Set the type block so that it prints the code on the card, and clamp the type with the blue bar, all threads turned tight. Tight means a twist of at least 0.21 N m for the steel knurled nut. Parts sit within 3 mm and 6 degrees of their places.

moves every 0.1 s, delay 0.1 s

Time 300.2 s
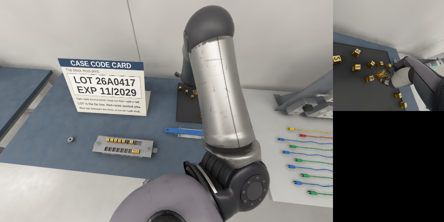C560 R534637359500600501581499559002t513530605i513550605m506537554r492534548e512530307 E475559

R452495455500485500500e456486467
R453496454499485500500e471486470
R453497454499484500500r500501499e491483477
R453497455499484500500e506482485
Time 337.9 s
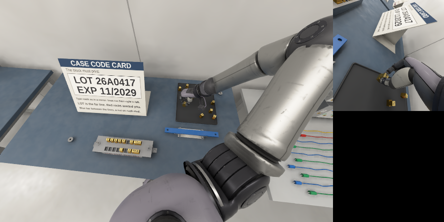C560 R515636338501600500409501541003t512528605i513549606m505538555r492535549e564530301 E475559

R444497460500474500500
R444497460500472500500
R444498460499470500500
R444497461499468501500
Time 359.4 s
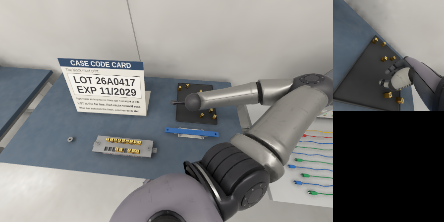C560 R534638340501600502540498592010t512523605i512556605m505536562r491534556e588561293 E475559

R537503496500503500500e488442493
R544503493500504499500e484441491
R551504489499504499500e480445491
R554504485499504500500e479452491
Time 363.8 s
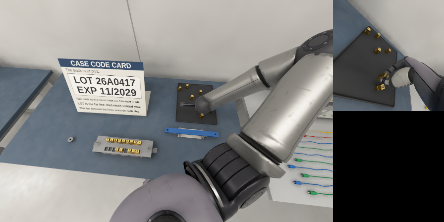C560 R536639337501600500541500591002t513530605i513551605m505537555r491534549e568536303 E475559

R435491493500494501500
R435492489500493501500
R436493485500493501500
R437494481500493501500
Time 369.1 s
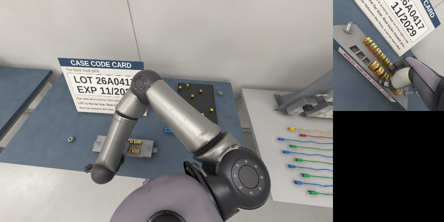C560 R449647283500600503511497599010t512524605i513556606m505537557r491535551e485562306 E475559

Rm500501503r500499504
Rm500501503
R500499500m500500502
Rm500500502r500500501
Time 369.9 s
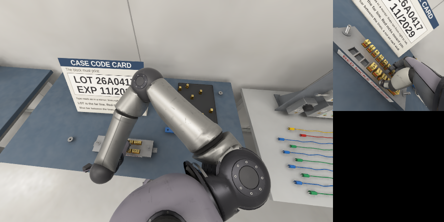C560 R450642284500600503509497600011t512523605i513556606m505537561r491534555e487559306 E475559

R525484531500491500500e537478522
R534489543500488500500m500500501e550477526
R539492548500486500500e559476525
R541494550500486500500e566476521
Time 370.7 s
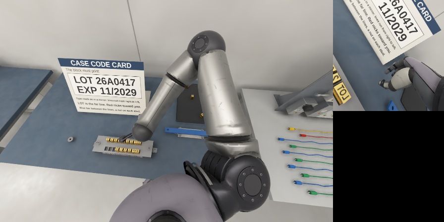C560 R474638315499600502479498598011t512523605i513556606m505537563r491534555e528544318 E475559

R541499550500485500500
R541499550500486499500
R540499551500486499500
R540499551500485500500
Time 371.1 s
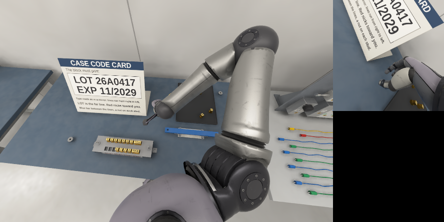C560 R489637334499600501461499592011t512523605i513556606m505537563r491534555e552541314 E475559

R540500551500485500500e535495483
R540501550500485500500
R540501551500485499500e514497491
R540502551500486499500e505499497
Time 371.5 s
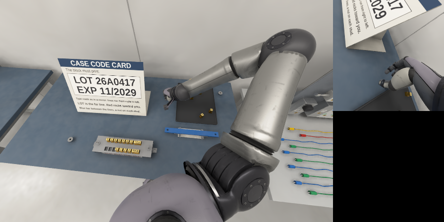C560 R505638354500600500443500582011t512523605i513556606m505537563r491534555e562540309 E475559

R540502552500486500500
R540503551500485500500
R540503550500485500500
R538504549500485500500
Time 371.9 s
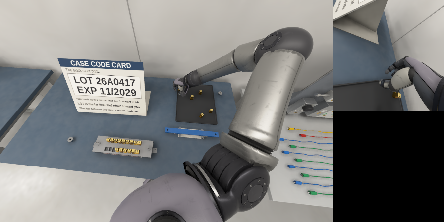C560 R520640373499600500429500571011t512523605i513556606m505537563r491534555e557540312 E475559

R535505546500487500500
R531506540500488500500
R526508532500491499500
R519509523500493499500e489531513
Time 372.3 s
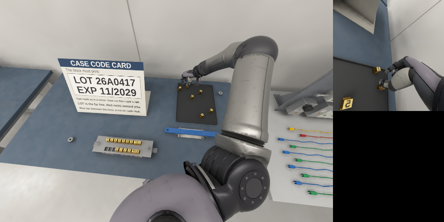C560 R530642385500600499421500561011t512523605i513556606m505537563r491534555e551550318 E475559

R511509514501496500500e489523509
R505508507501498500500e493516506
R501505502
R500502500
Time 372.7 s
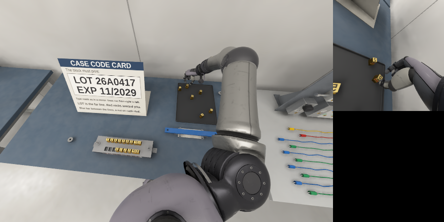C560 R533646389500600499418500558011t512523605i513556606m505537563r491534555e548557320 E475559

hold
hold
R500499499
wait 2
R499498498
hold
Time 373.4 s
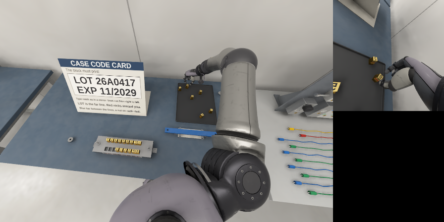C560 R533646389500600500418500558011t512523605i513556606m505537563r491534555e548557320 E475559

hold
hold
R498504499500499500500
R497508499
R497510499
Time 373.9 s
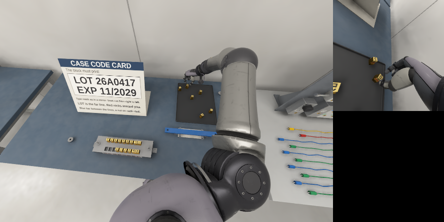C560 R533647389500600499418500557011t512523605i513556606m505537563r491534555e548558321 E475559

R498510499
R499508498
R500506498t500505500i500495500
R500504499t500506500i500494500
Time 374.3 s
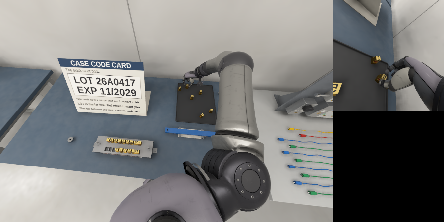C560 R532651389500600499418500557010t512524605i513555606m505537563r491534555e547560321 E475559

R500502499t500506500i500494500
R499501499t500506500i500493500
Rt500501500i500496500
Rt501506498i501494498m500500499r500500499
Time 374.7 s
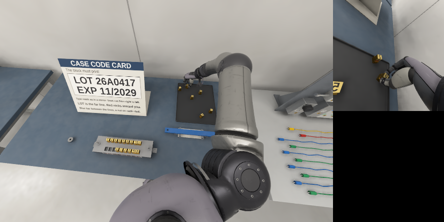C560 R532651389500600500418500557003t512527605i513550607m505537563r491534555e547561321 E475559

R499498499t501508497i501493497m500500497r500500497
R500491499t501510497i501492497
R499483498t501510497i502491497m500500497
R493474493501502500500m500500497r500500498
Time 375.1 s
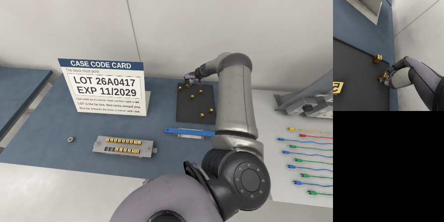C560 R532649389500600500418500557002t513528605i513549606m505537560r491534553e547559321 E475559

R486472484500504500500r500500498
R474474473500508500500e505456485
R465480462500511500500t501509498m500500497r500501498
R458485455500512500500
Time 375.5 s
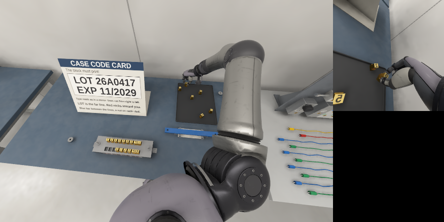C560 R525641382500600500423500564002t513529605i514550606m505537557r491534550e549545316 E475559

R455489451500513500500
R454492450499513500500
R454494449499513500500e534503488
R455494450499513499500
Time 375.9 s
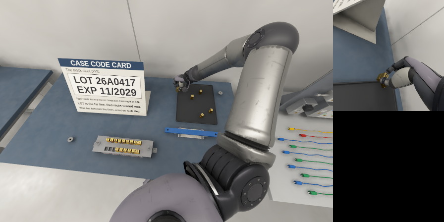C560 R509638365500600500435500576002t513529605i514550606m505537555r491535549e557539311 E475559

R455493451500514500500
R455493452500514500500
R455494452500514500500
R454496452500514500500
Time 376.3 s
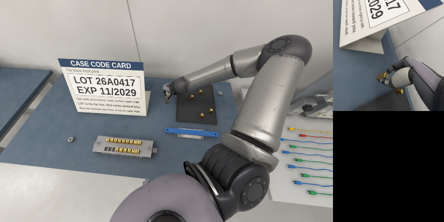C560 R494636349500600500447500585002t513529605i514550606m505537555r491535549e561545312 E475559

R454497452500514500500e457500517
R454497451500513500500
R454497451500513500500
R454498451500514500500
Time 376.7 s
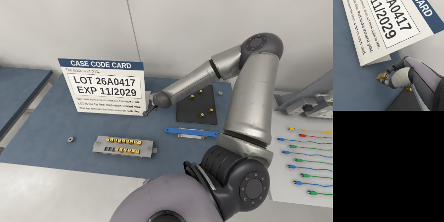C560 R479635333500600500462500592002t513529605i514550606m505537555r491535549e544544317 E475559

R455499451500514500500
R455499451500514500500
R454499451500514500500
R454499451500514500500e431512489
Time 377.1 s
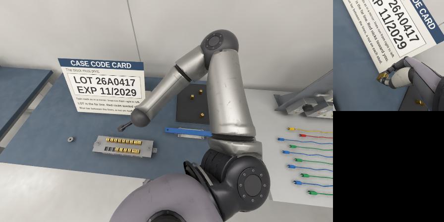C560 R461634314500600500481500598002t513529605i514550606m505537555r491535549e519546318 E475559

R454500450500513500500t502509497r500501499e434515484
R455501451500513500500e437518479
R457501453500513500500e442519475
R462502458500512500500e450518474
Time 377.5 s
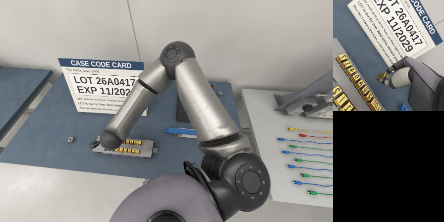C560 R447635299500600500495500600002t513529605i514550606m505537555r491535549e497552311 E475559

R467503463500510501500e459517475
R474505471500507501500
R481506479500505501500
R489507488500503500500
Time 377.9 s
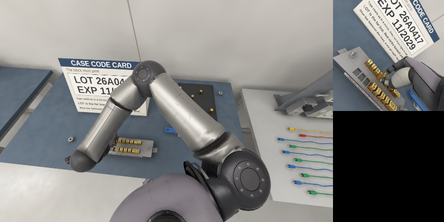C560 R435636286500600500507500600002t513529605i514550606m505537555r491536549e484557304 E475559

R496507494
R499506499
R500505500
hold
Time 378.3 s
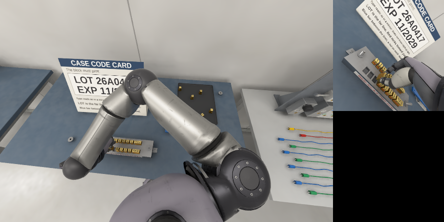C560 R433639284500600500509500600002t513529605i514550606m505537555r491536549e482559302 E475559

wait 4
R501500500
hold
hold
hold
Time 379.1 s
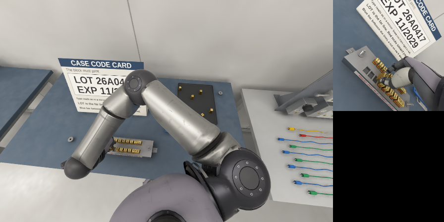C560 R434640284500600500509500600002t513529605i514550606m505537555r491536549e482559302 E475559

R501501500501503500500
R502502500501505499500
R502504500501505499500
R501505500
R500507499
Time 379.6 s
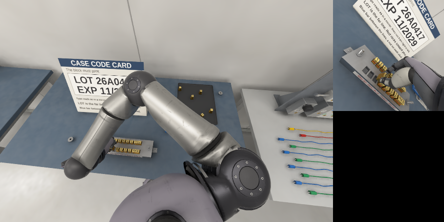C560 R434641285501600501514499599002t513529605i514550606m505537555r491536549e481560301 E475559

R500507499
R500507500
R500507500e500506501
R500507500e500511502
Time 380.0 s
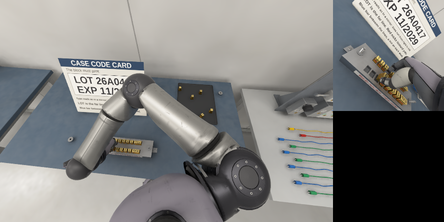C560 R434643285501600501514499599002t513529605i514550606m505537555r491536549e481562301 E475559

R500508499e501513503
R501508500e502514504
R501508500e502512503
R500505499e501510502
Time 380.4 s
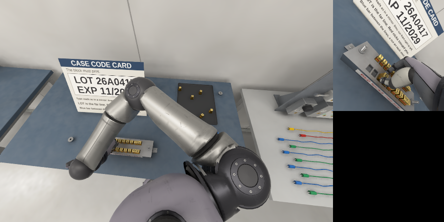C560 R434647285501600501514499599002t513529605i514550606m505537555r491536549e481567302 E475559

R500502499e500504500
Re500500500
Rt502509498i500491497
hold
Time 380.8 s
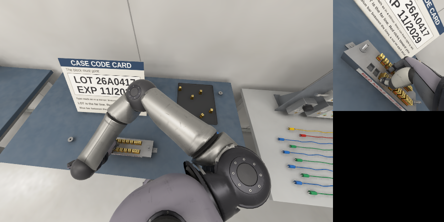C560 R434647285501600501514499599002t513529605i514549606m505537555r491536549e481567302 E475559

R500501500t502507498i501493498
R500500500t501503499i501498499
Rt500499500i501501500
Rt500498500i500502500
